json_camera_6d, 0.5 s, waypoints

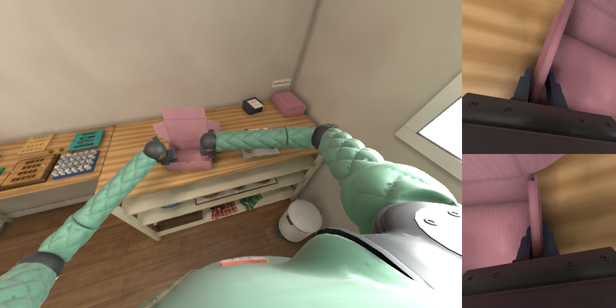R -117 -2 911, -8 26 96, 98 -17 13, 14. L -342 33 864, -8 23 97, 98 -18 12, 25. Base. Head -15 49. Camera 712, 0 -65 -76
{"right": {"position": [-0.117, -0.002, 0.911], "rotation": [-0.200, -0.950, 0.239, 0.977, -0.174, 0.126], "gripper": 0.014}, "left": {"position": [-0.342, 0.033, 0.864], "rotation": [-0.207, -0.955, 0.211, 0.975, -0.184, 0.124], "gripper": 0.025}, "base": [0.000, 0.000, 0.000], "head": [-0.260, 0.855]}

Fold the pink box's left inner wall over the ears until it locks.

{"right": {"position": [-0.118, 0.000, 0.911], "rotation": [-0.209, -0.954, 0.216, 0.972, -0.178, 0.157], "gripper": 0.008}, "left": {"position": [-0.345, 0.034, 0.866], "rotation": [-0.213, -0.953, 0.218, 0.971, -0.181, 0.158], "gripper": 0.012}, "base": [0.000, 0.000, 0.000], "head": [-0.258, 0.855]}
